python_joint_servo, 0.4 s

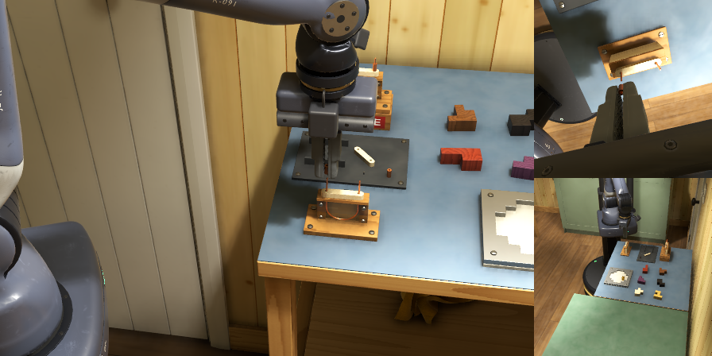R joints -5 24 89 0 67 116, 479 39 105, 0 0 -100, 93 -36 0, 5. Torso joints 444. Camera 288 -669 716, 12 75 -65, 98 -19 -4
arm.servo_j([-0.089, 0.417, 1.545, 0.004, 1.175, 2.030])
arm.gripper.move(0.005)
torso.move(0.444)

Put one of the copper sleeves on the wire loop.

arm.servo_j([-0.093, 0.434, 1.553, 0.004, 1.150, 2.034])
arm.gripper.move(0.000)
